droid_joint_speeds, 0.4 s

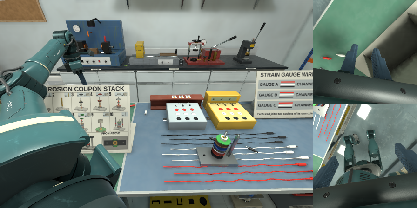R joints 132 30 -81 93 -48 114 -104, 335 -110 449, 0 0 -100, 0 -100 0, 110. L joints 104 92 -79 51 -103 107 -57, 269 745 223, 8 -3 -100, -25 -97 1, 28. Torso joints 395. Base. Head 44 34. Camera 93 61 502, 60 57 -56, 69 -72 0

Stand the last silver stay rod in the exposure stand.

[0.00, 0.00, 0.00, 0.00, 0.00, 0.00, 0.00, 0.00, 0.04, -0.07, 0.16, -0.50, -0.50, 0.07, -0.61, 0.75, 0.000, 0.000, 0.000, 0.000, 0.00, 0.00]
